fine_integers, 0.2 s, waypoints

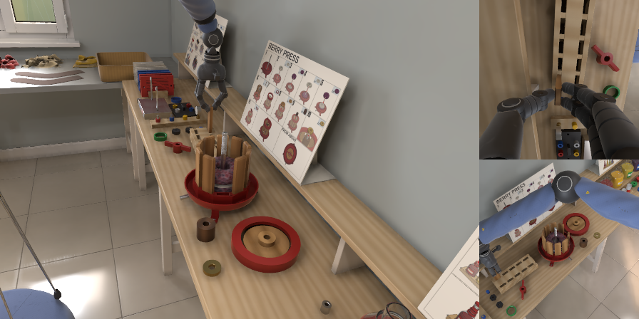R 917 122 940, 0 0 -100, -97 25 0, 9, tips 0 -18 177, 15 13 179, -15 13 178. Base. Camera 306 -1027 1452, 48 72 -50, 85 -52 8
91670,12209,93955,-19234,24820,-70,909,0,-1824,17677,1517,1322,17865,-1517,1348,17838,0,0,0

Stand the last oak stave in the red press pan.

91427,11458,100204,-19202,24959,5,0,0,-355,17068,1517,373,17461,-1517,391,17434,-1,-1,5
